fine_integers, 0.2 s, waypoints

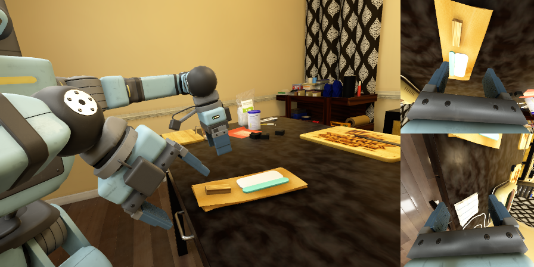R 478 124 156, 40 55 -74, 43 60 68, 80. L 431 388 141, 14 11 -98, -64 77 0, 70. Camera 645 -96 310, -47 85 -24, 88 46 -10
47841,12373,15590,8419,25998,10151,8016,43124,38823,14060,-10061,27908,885,6957

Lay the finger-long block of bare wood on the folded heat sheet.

47903,12424,15690,8487,26067,9983,8016,39860,47252,19060,-10297,28589,544,8255
